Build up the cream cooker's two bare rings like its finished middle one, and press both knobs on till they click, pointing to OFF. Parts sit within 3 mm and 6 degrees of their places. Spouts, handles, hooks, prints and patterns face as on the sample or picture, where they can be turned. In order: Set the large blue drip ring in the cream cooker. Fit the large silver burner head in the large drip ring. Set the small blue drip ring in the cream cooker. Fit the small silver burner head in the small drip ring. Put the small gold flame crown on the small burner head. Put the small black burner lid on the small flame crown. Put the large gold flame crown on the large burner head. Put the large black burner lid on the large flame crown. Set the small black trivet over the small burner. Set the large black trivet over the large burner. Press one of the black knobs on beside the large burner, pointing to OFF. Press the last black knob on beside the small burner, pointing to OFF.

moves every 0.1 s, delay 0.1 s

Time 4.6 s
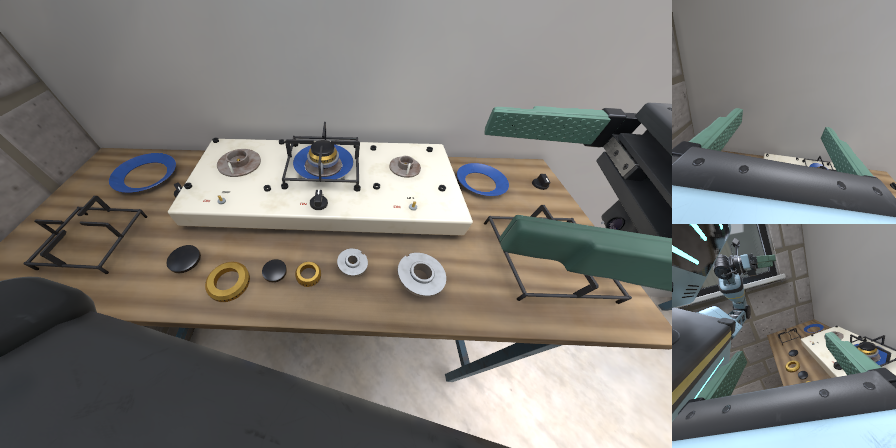C551 R525526284405506529529502596110e616584240 L414485318512511599599499488110e355536260 E515551

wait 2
L499501501499500500500
L498502504498500499500
L496503506497500499500
L494505508496499499500
L493507511495499498500
L492508513494499498500
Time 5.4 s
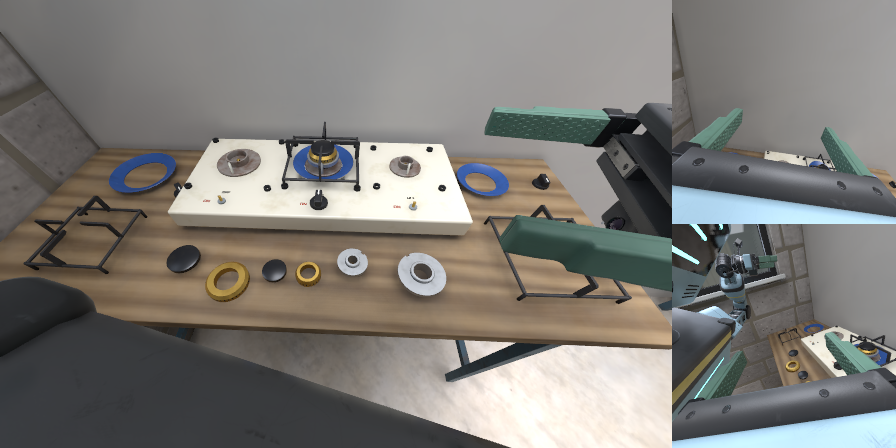C551 R525526284405506529529502596110e616584240 L412486320512515598599497489110e355537261 E515551

Re500500500 L491510515493499498500e502505506
L490512517492499498500
L490514518491499497500
L489518520490499497500e502505507
Re499499498 L489519521489499498500e503506509
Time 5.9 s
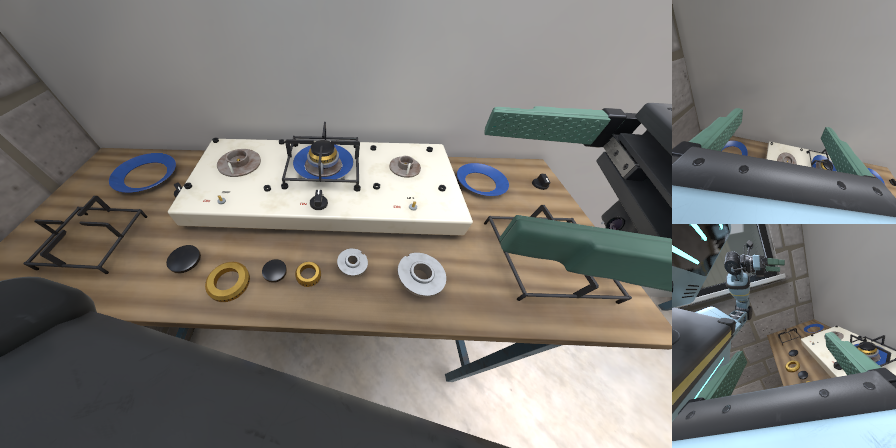C551 R525526284405506529529502596110e616584240 L406493330511529595599490492110e356539264 E515551

L489522522489499498500e502505509
L490524523488500498500e502504508
L490525523487500498500e502503508
L490526522487499498500e503503509
L492530522486499498500e503503509
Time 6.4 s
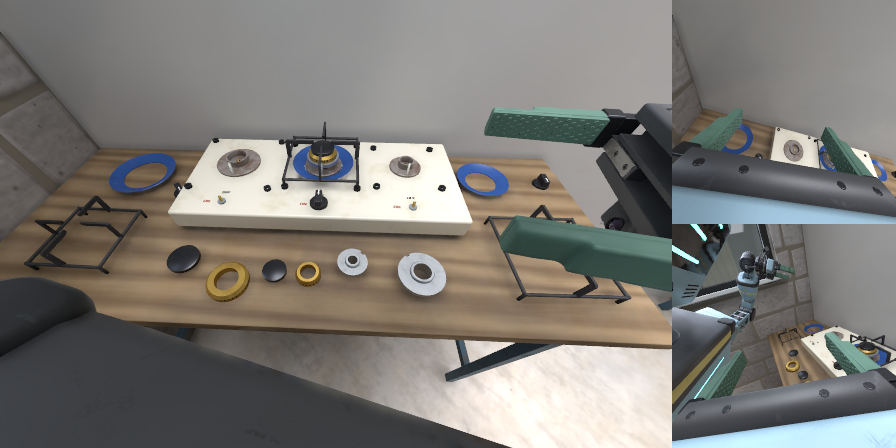C551 R525526284405506529529502596110e616584240 L401504341512548587599485495110e358541267 E515551

L492530522486500499500e504502510
L493531521486500499500e505502511
L494532520486500500500e505501511
L494532518486500501500e506501512
L494532516486500501500e506498512
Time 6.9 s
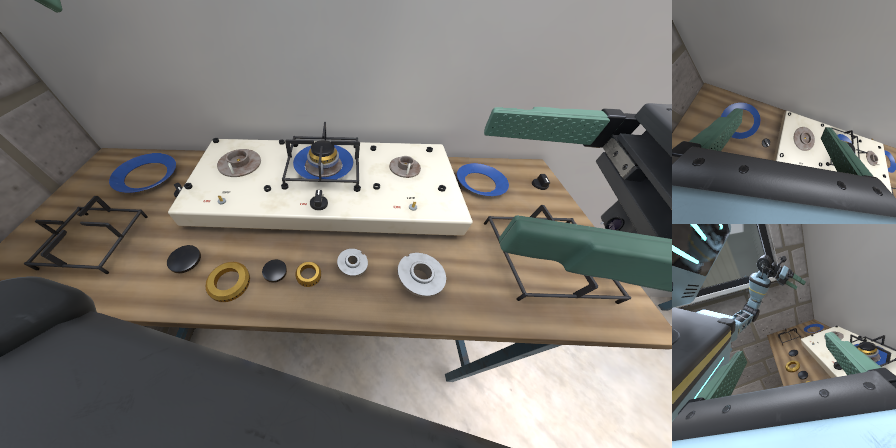C551 R525527284405506529529502596110e616584240 L396523354513570570598482500110e361542274 E515551

L494532515486500501500e506499511
L494531513486500501500e506497511
L494530511487499502500e505496509
L493527509488499503500e505497508
L492525507488499503500e506496510
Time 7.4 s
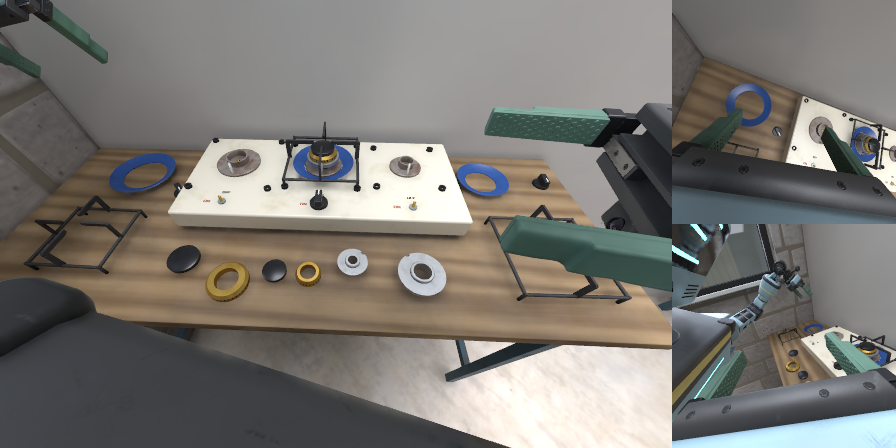C551 R525526284405506529529502596110e616584240 L393540361510586549599485505110e364541280 E515551

L492524506488499503500e505495508
L492522505489499503500e505493508
L491519503491499503500e504495506
L490516502491499503500e504495506
L490515501492498503500e504496506
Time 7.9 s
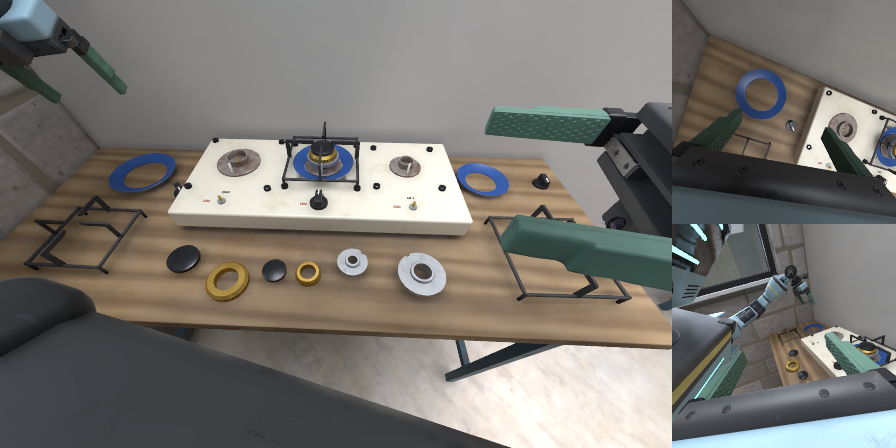C551 R525526284405506529529502596110e616584240 L388552364505595531599492509110e367538284 E515551

L491512501493498503500e503495505
L491511500493498502500e503495504
L492508499494499502500e502496503
L493507499495499502500e501497502
L493505499496499502500e502497503
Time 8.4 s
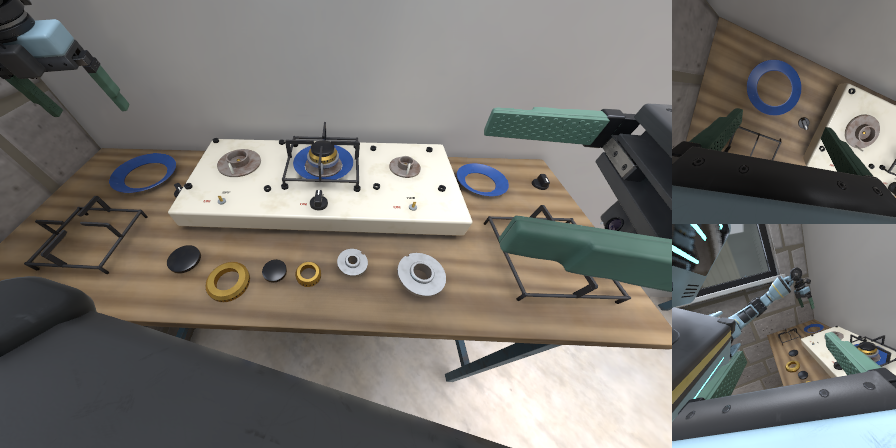C551 R525527284405506529529502596110e616584240 L383558364500598518599497513110e369536286 E515551

L494504499497499502500e501498502
Re500500500 L496503500e501497500
L498502500499499501500
hold
L500500500500500500500
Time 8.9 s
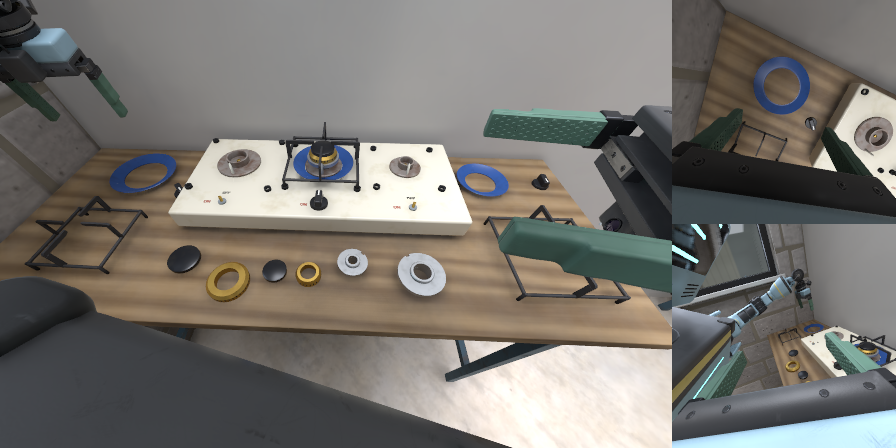C551 R525527284405506529529502596110e616584240 L381560364498599514599500515110e369535287 E515551

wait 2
E497500
E481501
E457502
E440502
E443502
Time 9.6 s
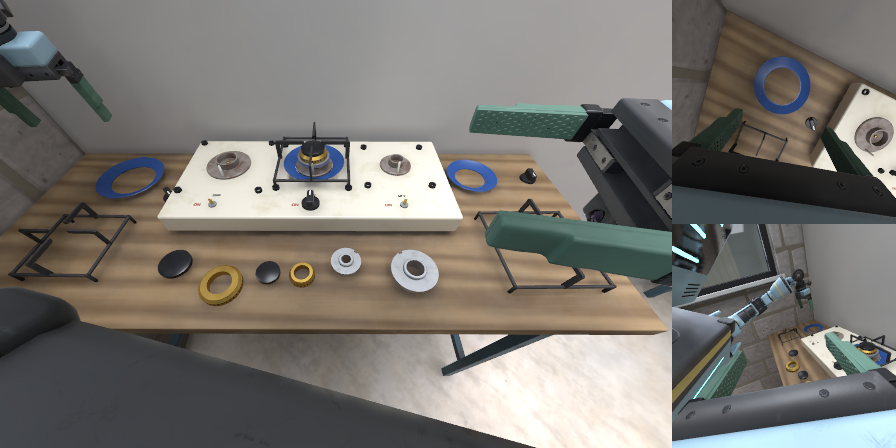C552 R519527286402506519519502598110e614584252 L368560351496599514597500525110e364535273 E510552

hold
hold
hold
hold
hold
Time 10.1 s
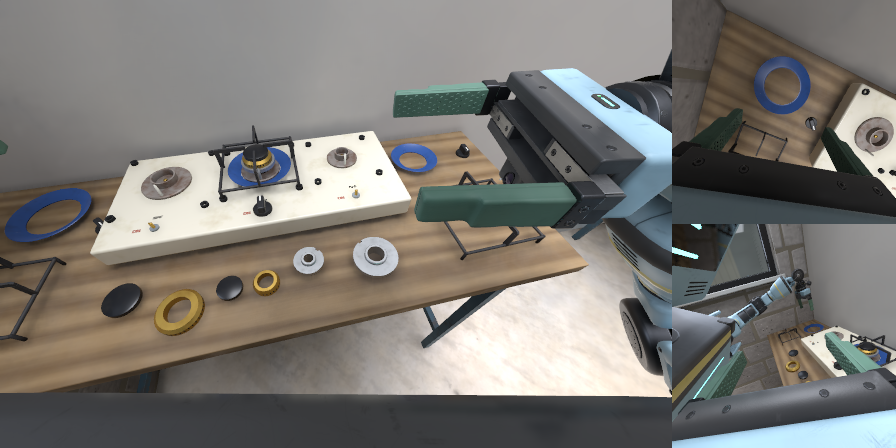C552 R510527289400506503503502600110e610584271 L350560329494599513592500540110e359534251 E500552

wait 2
L498508502499500499461
L496518505498499499500
L493530509496498499500
L492539511495497498500
L491545513495497498500
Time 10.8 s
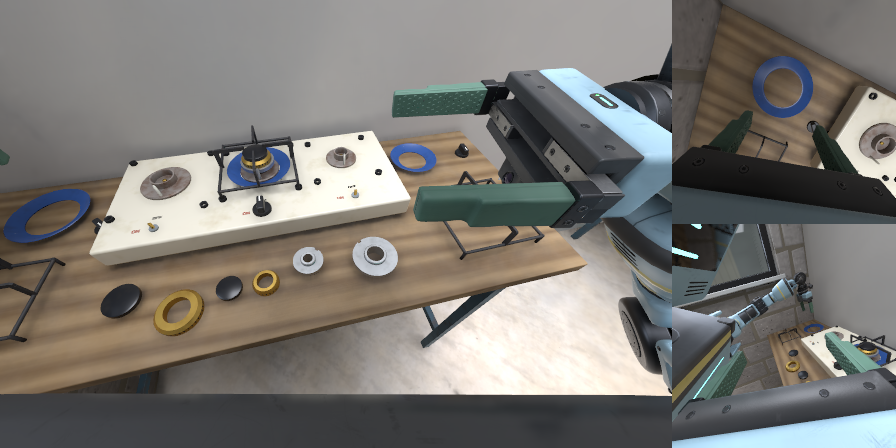C552 R510527289400506503503502600110e609584271 L348567330495599510591500542077e360536253 E500552

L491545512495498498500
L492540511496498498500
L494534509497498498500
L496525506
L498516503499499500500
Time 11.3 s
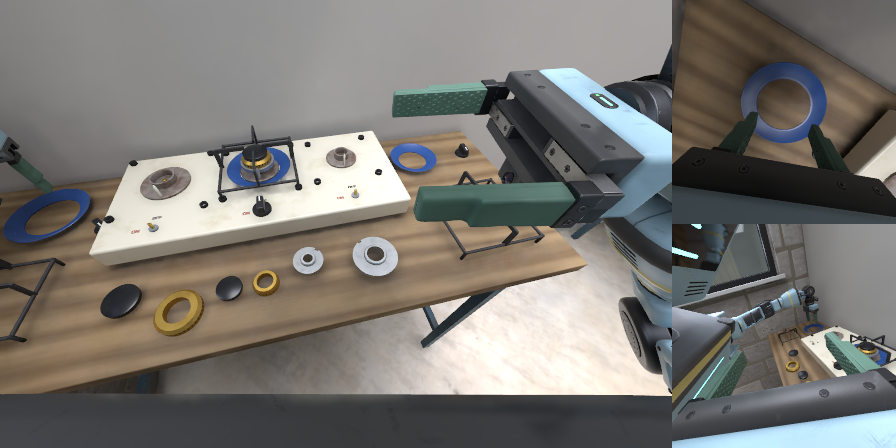C552 R510527289400506503503502600110e610584271 L344589336500600501589500546071e366542263 E500552

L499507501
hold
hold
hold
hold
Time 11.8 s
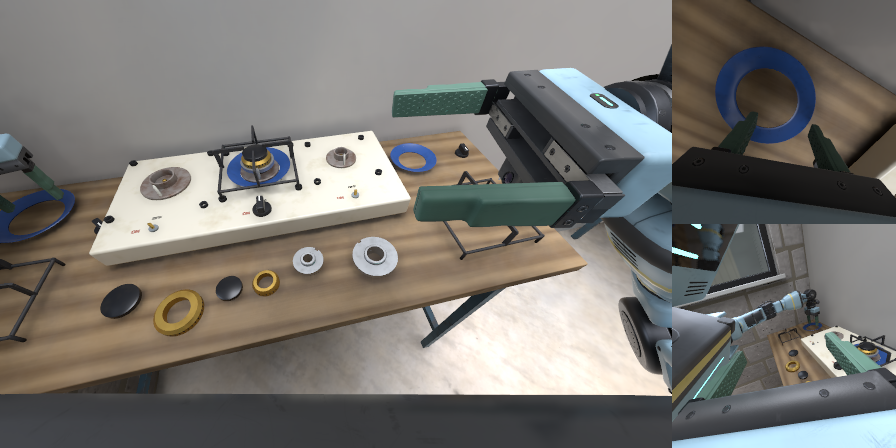C552 R510527289400506503503502600110e609584271 L343594337500600500589500546071e367544265 E500552

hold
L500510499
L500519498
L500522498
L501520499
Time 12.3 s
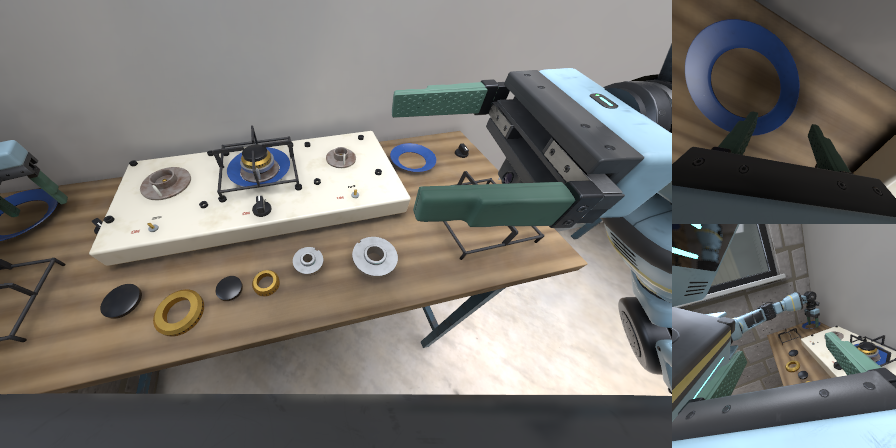C552 R510527289400506503503502600110e609584271 L343598337500600500589500547071e366545264 E500552

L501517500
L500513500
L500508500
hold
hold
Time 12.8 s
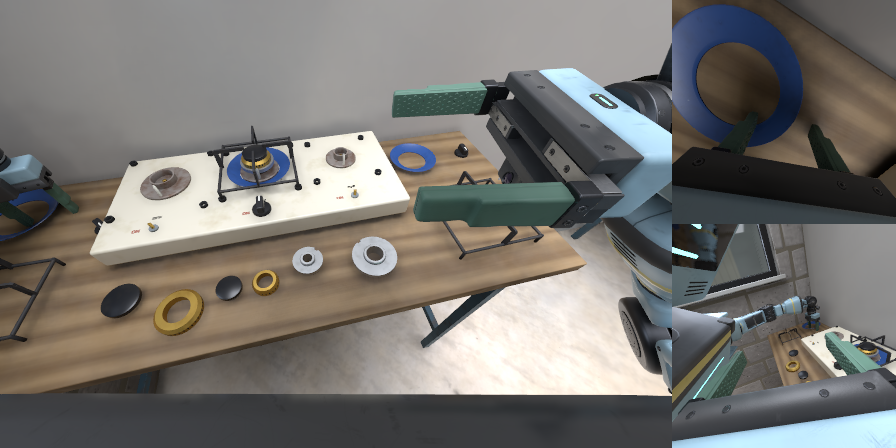C552 R510527289400506503503502600110e609584271 L343604337499600500588501547071e366548264 E500552

L500500500
L500492500
L500481500
L500474500
L500477500
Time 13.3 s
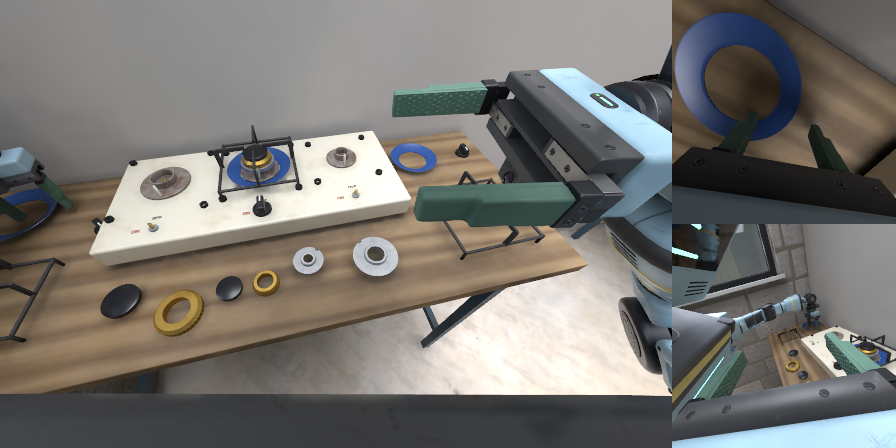C552 R510527289400506503503502600110e609584271 L343597337500600500589500546071e366545264 E500552

L500485501
L500493501
hold
hold
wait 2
L501500499
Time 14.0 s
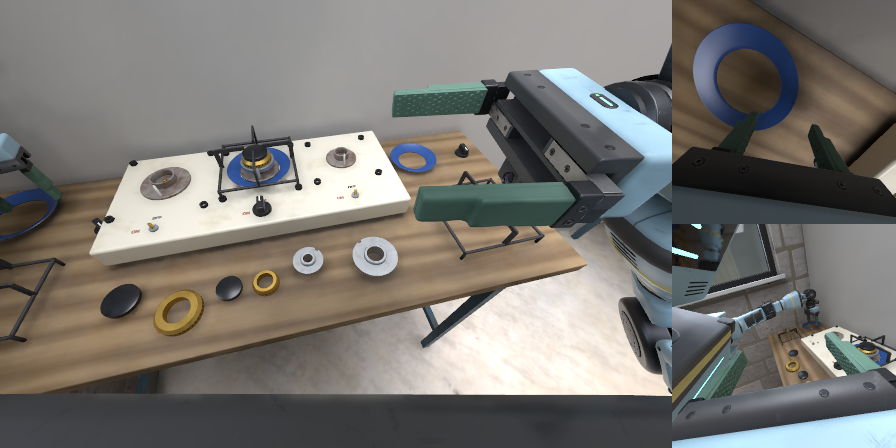C552 R510527289400506503503502600110e609584271 L343593337500600500589500546071e366544264 E500552

L502500497 B502501500
L503500495 B504503500
L504501494 B506505500
L505501493 B508506500
L506500491 B510507500
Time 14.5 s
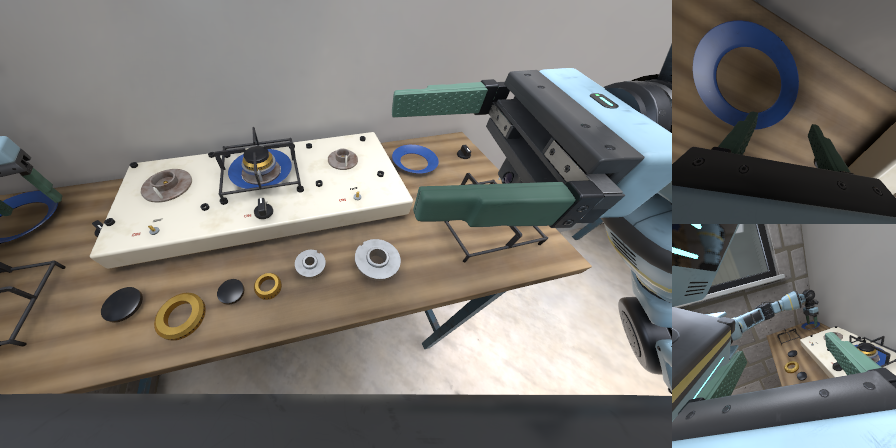C552 R510527289400506503503502600110e610584271 L345593334500600500589500546071e364544260 E500552

L507500489 B511508500
L508501488 B512508500
L508501488 B512509500
L508500488 B512509500
L508500488 B512508500
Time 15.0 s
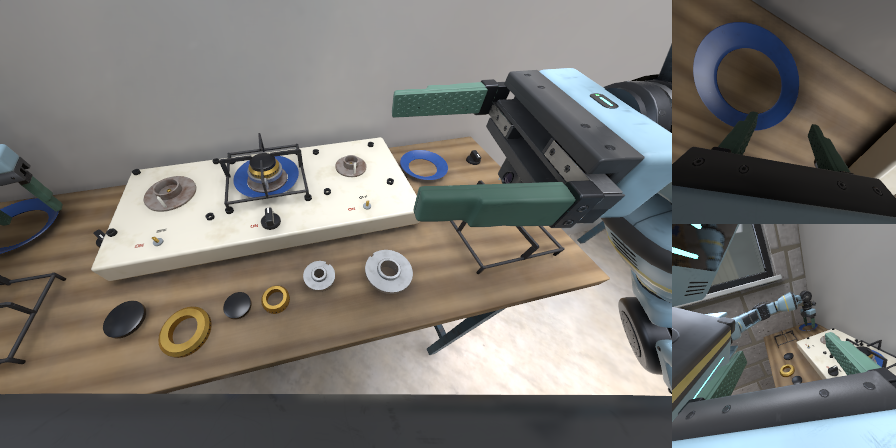C552 R510527289400506503503502600110e610584270 L349593329499600500589500546071e361544253 E500552

L508500489 B511508500
L508500490 B510507500
L506500491 B509506500
L505500493 B507505500
L504500496 B505504500
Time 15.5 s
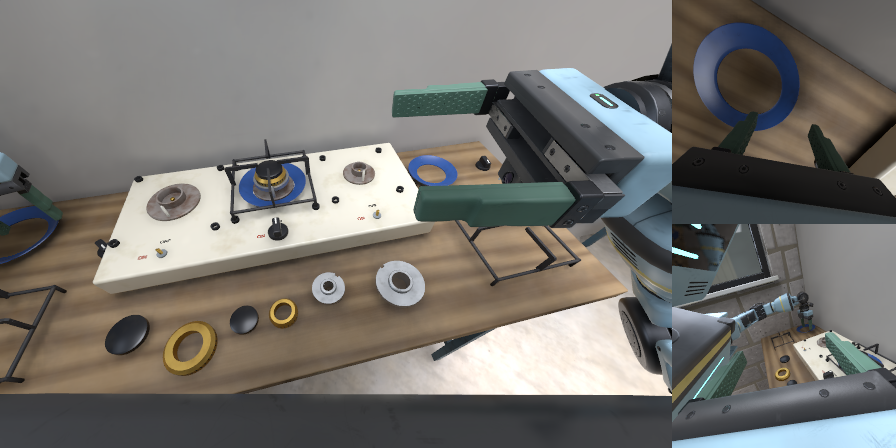C552 R510527289400506503503502600110e610584270 L353593323500600500589500546071e358544247 E500552

L502499497 B503502500
hold
hold
hold
hold
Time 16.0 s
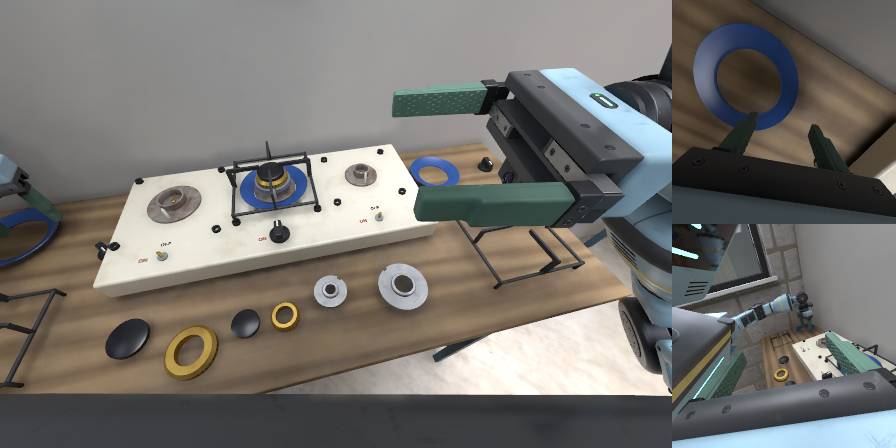C552 R510527289400506503503502600110e609584271 L354593322500600500589500546071e357544246 E500552

L500501500
hold
hold
L498491500500499500500
L493484500500497500500
L484488500500493500500
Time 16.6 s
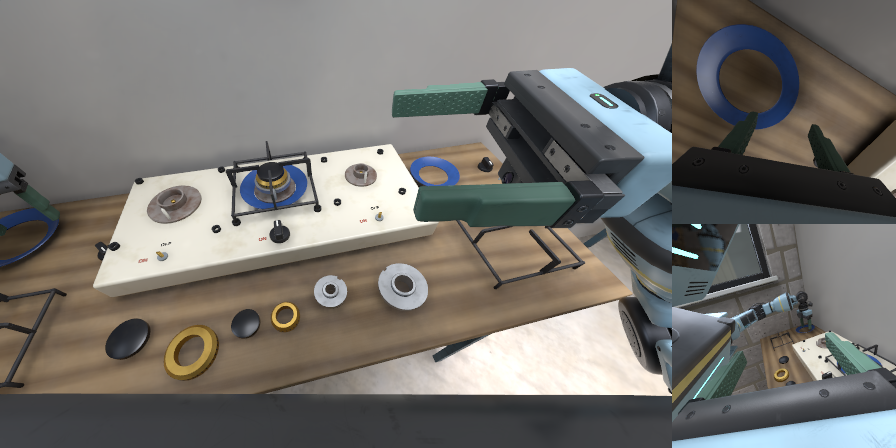C552 R510527289400506503503502600110e609584271 L353591322500600500588500547071e357544246 E500552

L475497499500490500500
L469504499500487500500
L468508499500487500500
L476510499500490500500
L485510500500493500500
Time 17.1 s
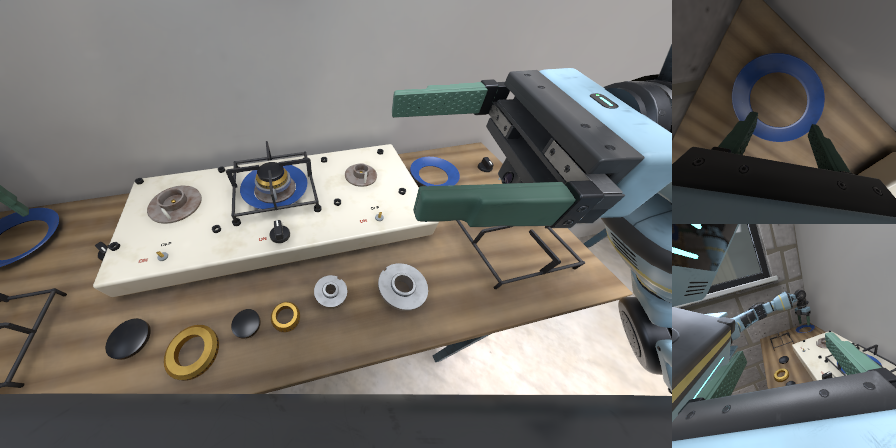C552 R510527289400506503503502600110e610584271 L339591321500600500577500564071e358543248 E500552

L492506500
L497502500
hold
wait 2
L500510500
L500520501500500501500
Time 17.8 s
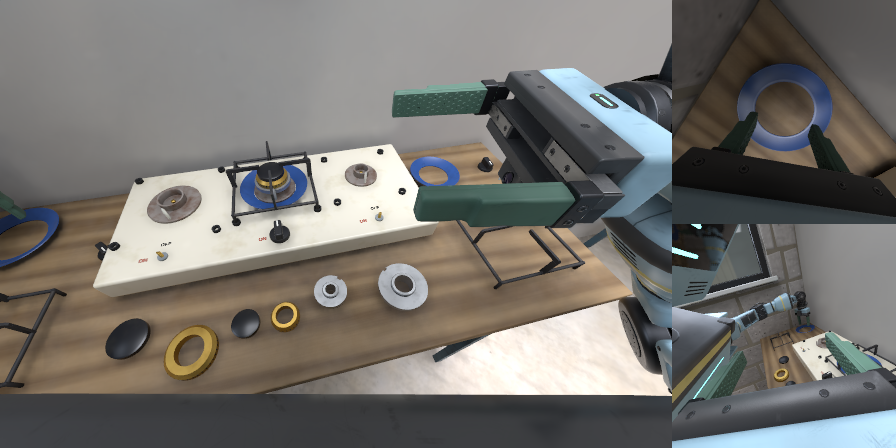C552 R510527289400506503503502600110e609584271 L336593322500600500574500568071e358544249 E500552

L500523501
L500521500
L500518499
L500514500
L501508500
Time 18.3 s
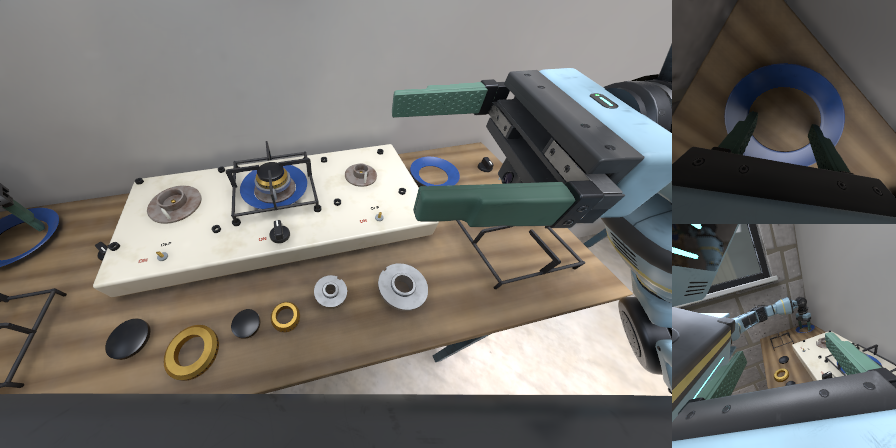C552 R510527289400506503503502600110e609584271 L336604322499600500574501568071e359547248 E500552

hold
L500507500
hold
L500507500499500501511
hold
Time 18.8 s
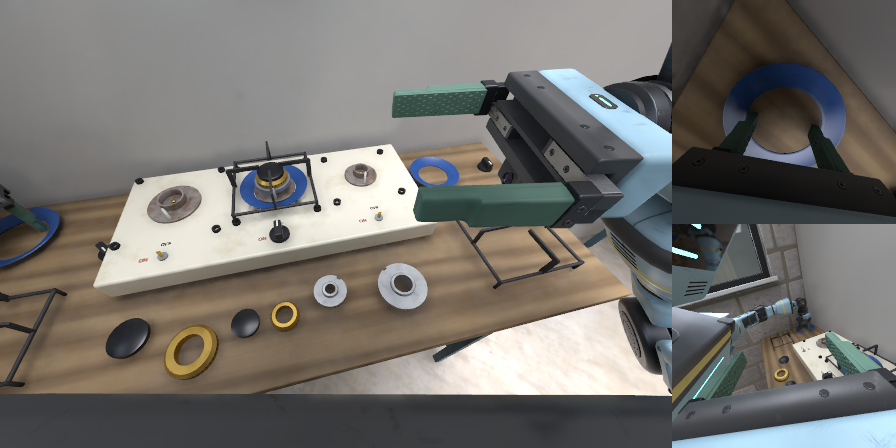C552 R510527289400506503503502600110e609584271 L336604322500600501574499568071e358547248 E500552

hold
hold
hold
hold
L504499503
L508490504499502501500
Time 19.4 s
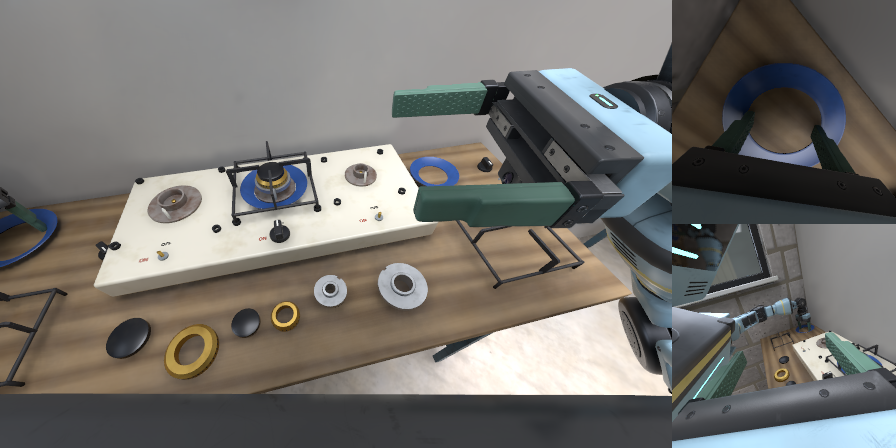C552 R510527289400506503503502600110e610584271 L336604321500600501573499568079e358547248 E500552

L517480504499505501500
L528474503500508500500
L540475505500510500500
L547478507500512500500
L550480507500514500500e502494507
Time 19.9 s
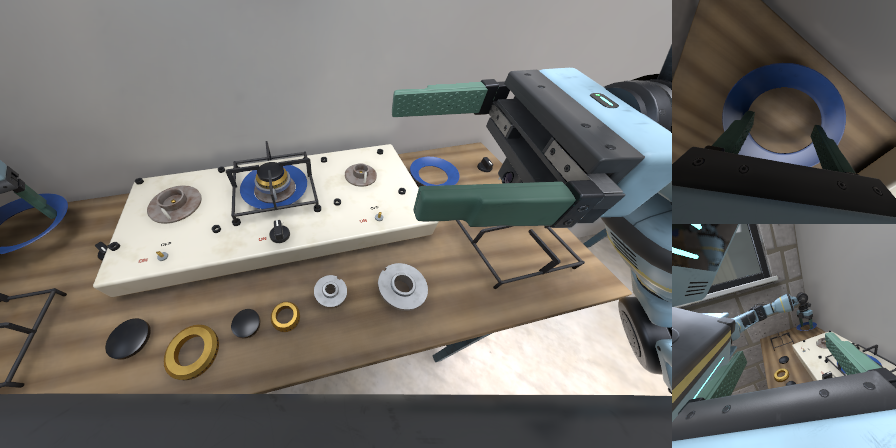C552 R510526289400506503503502600110e609584271 L353592324499600500583500555080e358545248 E500552

L550480506500514500500e503493509
L550479506499514500500
L550480507499513499500
L550480508500513499500
L550481507500514500500
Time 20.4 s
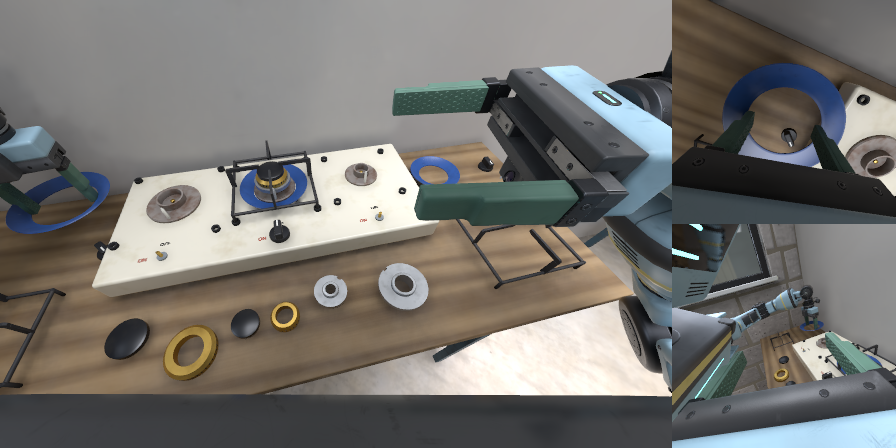C552 R510526289400506503503502600110e609583271 L380581328500600500595500532080e361542255 E500552

L551484506500514500500
L552488507500514499500
L551494507500514499500
L549499507500513500500
L541502505500511500500e517498522
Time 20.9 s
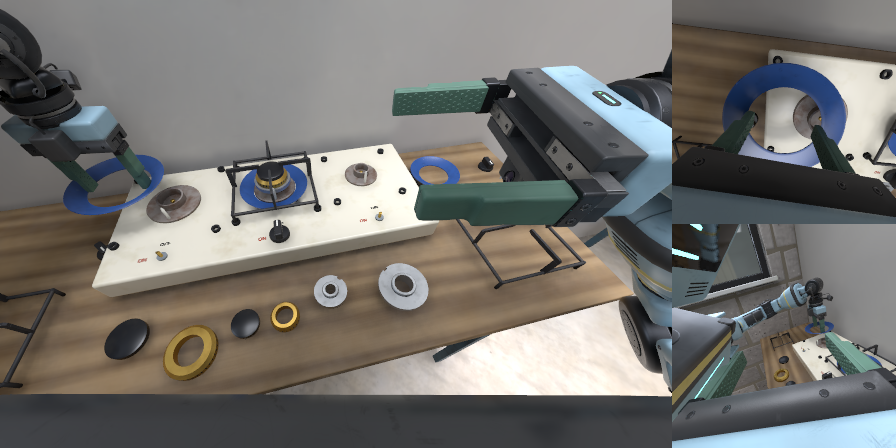C552 R510526289400506503503502600110e609583271 L408576331499600501600501506080e370542268 E500552

L533504504499509500500
L522506503500506499500
L513509502500504499500
L506505501
hold
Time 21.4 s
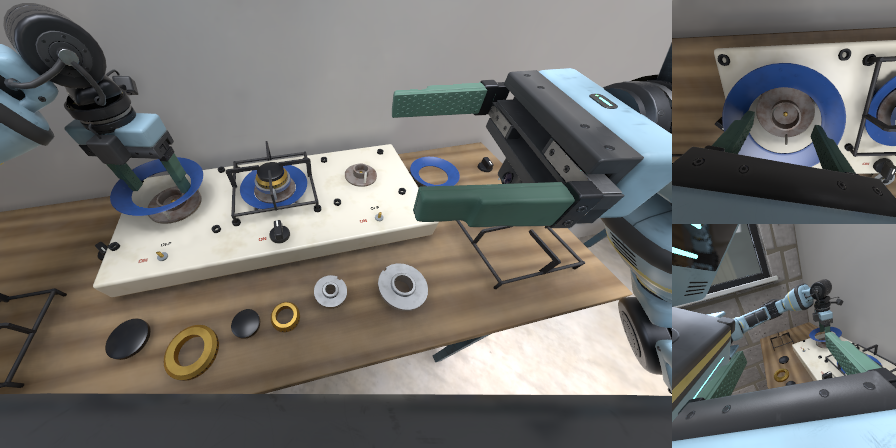C552 R510527289400506503503502600110e609584271 L419579333500600500600500496080e374543274 E500552

hold
hold
hold
L500507500
L500514499
L500517499
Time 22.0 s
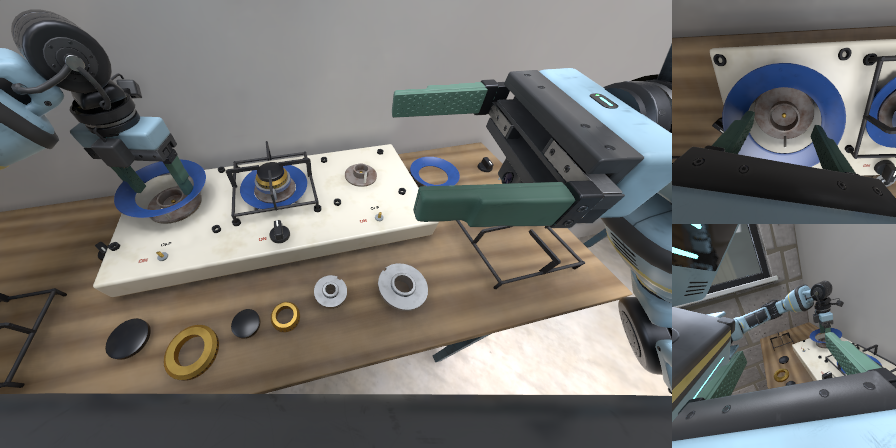C552 R510527289400506503503502600110e609584271 L419581333500600500600500496080e374543274 E500552

L500515500
L500513500
L500510500
hold
L500501500
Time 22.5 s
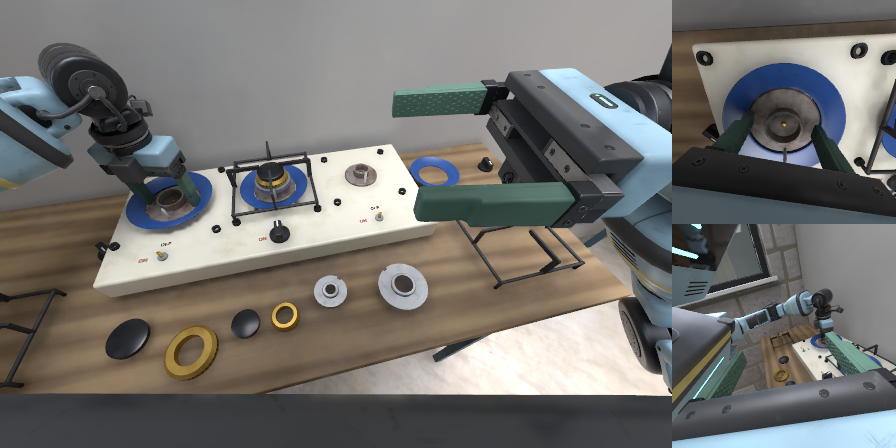C552 R510527289400506503503502600110e609584271 L419588333500600500600500496080e374546273 E500552

hold
hold
L500501500500500501494
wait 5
R503503506500503498500 L499491500
R507506512500506496500 L500480500
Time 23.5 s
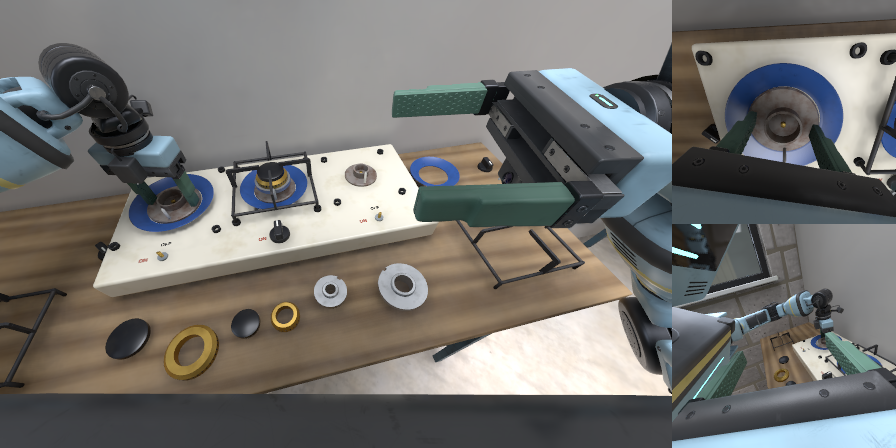C552 R510527289400506503503502600110e609584271 L419588333500600500600500496074e374546273 E500552

R512509519499510493500 L502471500500501500500
R515512524499514491500 L506469498500502500500
R517513526498515490500 L516476495501506500500e505486506
R519514525498516490500 L526486491502511500500e505483505
R521514524497516490500 L535492488502515500500e507489507
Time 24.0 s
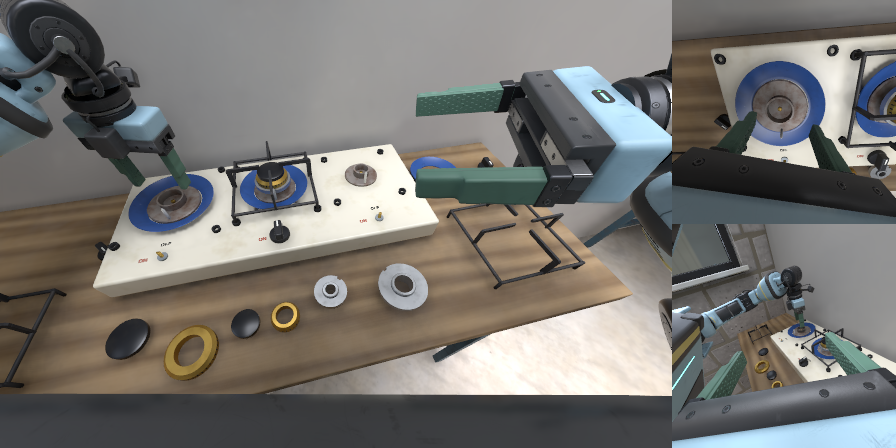C552 R518532301405521525526502597110e619576267 L424574331500600501599500489074e376539275 E500552

R521514522496516490500 L540494486503517499500e509494509
R522515521496515490500 L542496485502518499500
R523513519496515490500 L542494486503518499500
R523514517495516491500 L543494486503519498500
R523513515494516491500 L543494485502519498500
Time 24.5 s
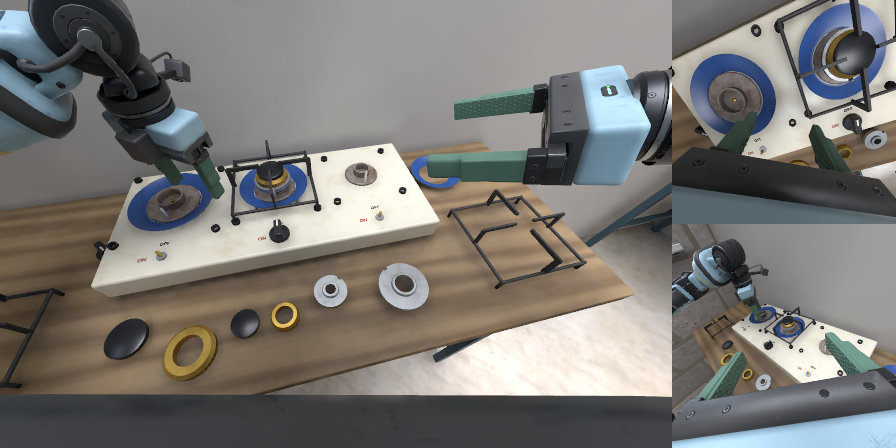C552 R529540312422540548553501585110e626568263 L446570324502600507591501458074e383536282 E500552

R525513513493515491500 L543495485502518498500
R526514512493515492500 L543495486502517498500
R526514510493516492500 L543495485502518498500
R526514509493516492500 L542495485502518498500
R527513507492515493500 L542496485502518497500
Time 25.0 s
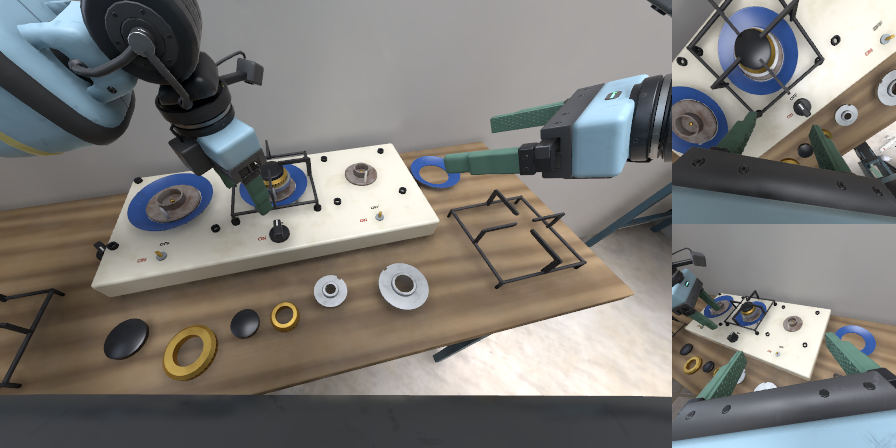C552 R543547319446558561575501566110e629562262 L470567316508599509571501429074e396535291 E500552

R528513505492515494500 L543498485501518497500e528497513
R528513503491515494500 L543506485501518497500e529500512
R528514502491515494500 L543513484501518497500
R529514500491515495500 L542518484501518497500
R530513498490515496500 L542518485501518497500
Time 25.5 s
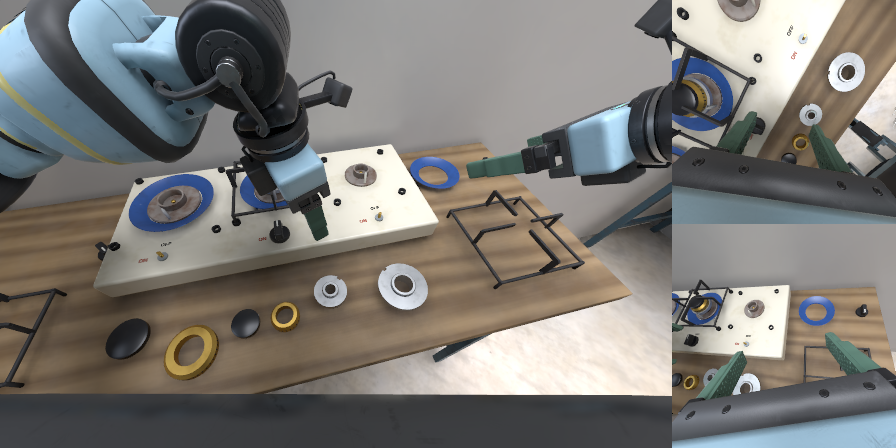C552 R557555321468571563590500545110e631559260 L491570308515599508546500411074e409536297 E500552

R530513497490515496500 L543518484501518497500
R530513496490515497500 L543519483501518497500
R527511494491514498500 L543520484500518496500
R524510494492512498500 L542520484500517496500
R517507495494509499500 L535524486500515497500
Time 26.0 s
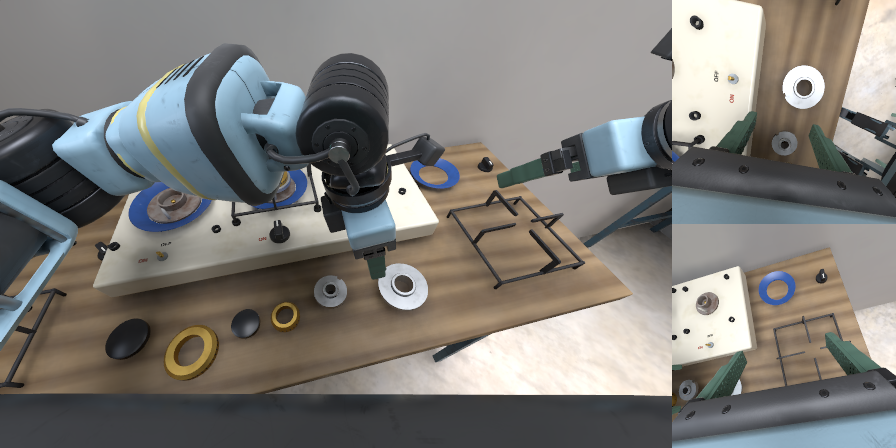C552 R573561320490583555598501518110e635556255 L514580300522598503513500401074e427543301 E500552

R511505496496506499500 L528526489500512498500
R505502498 L518522493500507498500
R502501500 L509516496500504499500
L503508499
hold
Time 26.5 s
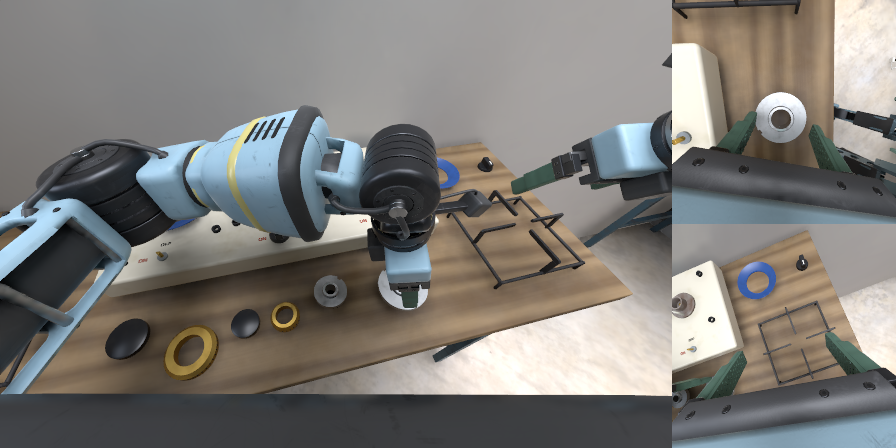C552 R578564318496586550600500509110e636556253 L527592295525597498494500400074e438551300 E500552

L500500500
hold
hold
L500506502500499500527
L501513504500498499500
L501517503
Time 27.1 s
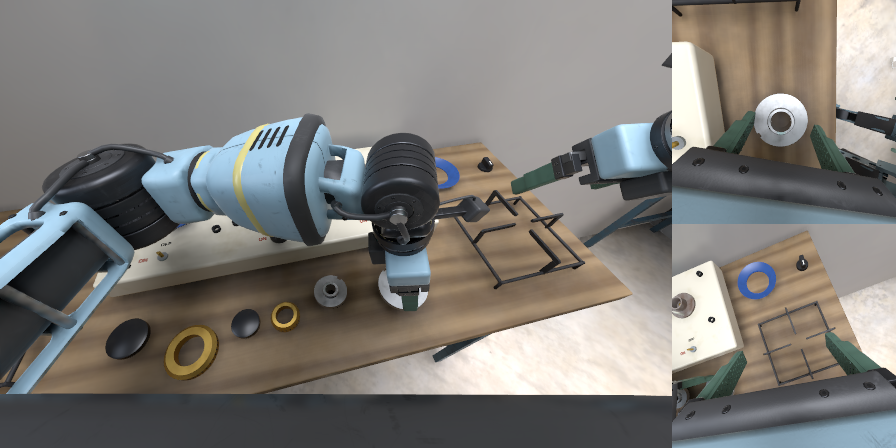C552 R578564318496586550600500509110e636556253 L528596296526597499495500400092e438553300 E500552

L501517501
L500514500
L500511500
L500506500
hold
